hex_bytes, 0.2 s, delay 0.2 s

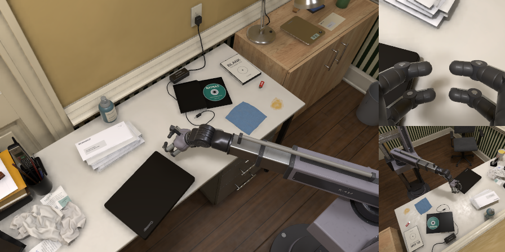R -87 1191 744, -60 73 34, 38 -11 92, 18, tips 18 -18 131, 18 16 131, -18 16 130, -18 -16 131. Camera 1266, 0 82 57, 100 0 0

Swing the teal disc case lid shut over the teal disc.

8789CB8FB63D74B8F2E038007FC80D80082981880082A8188007D7818
